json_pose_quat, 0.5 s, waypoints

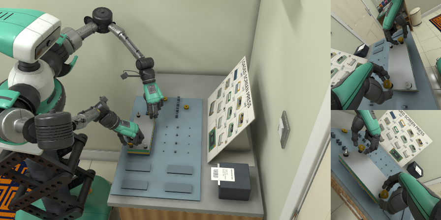R 420 -34 79, -1 -1 -100, 96 27 -2, 30, tips 15 24 124, 24 69 125, 7 70 125, -10 41 64, -21 40 58. L 480 154 78, -1 0 -100, -44 90 1, 30, tips 15 -24 125, 24 -69 126, 6 -69 125, -10 -40 63, -21 -38 58. Base. Camera 680 -966 1080, -9 75 -66, 99 10 -2
{"right": {"position": [0.420, -0.034, 0.079], "rotation": [0.003, -0.605, -0.796, 0.008], "gripper": 0.030, "thumb": [0.015, 0.024, 0.124], "index": [0.024, 0.069, 0.125], "middle": [0.007, 0.070, 0.125], "ring": [-0.010, 0.041, 0.064], "little": [-0.021, 0.040, 0.058]}, "left": {"position": [0.480, 0.154, 0.078], "rotation": [0.004, 0.228, -0.974, -0.002], "gripper": 0.030, "thumb": [0.015, -0.024, 0.125], "index": [0.024, -0.069, 0.126], "middle": [0.006, -0.069, 0.125], "ring": [-0.010, -0.040, 0.063], "little": [-0.021, -0.038, 0.058]}, "base": [0.000, 0.000, 0.000]}

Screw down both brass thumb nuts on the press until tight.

{"right": {"position": [0.420, -0.036, 0.078], "rotation": [0.005, -0.321, -0.947, 0.004], "ring": [-0.010, 0.041, 0.066], "little": [-0.021, 0.040, 0.059]}, "left": {"position": [0.479, 0.153, 0.079], "rotation": [0.001, 0.515, -0.857, -0.003], "ring": [-0.010, -0.040, 0.066], "little": [-0.021, -0.039, 0.059]}}
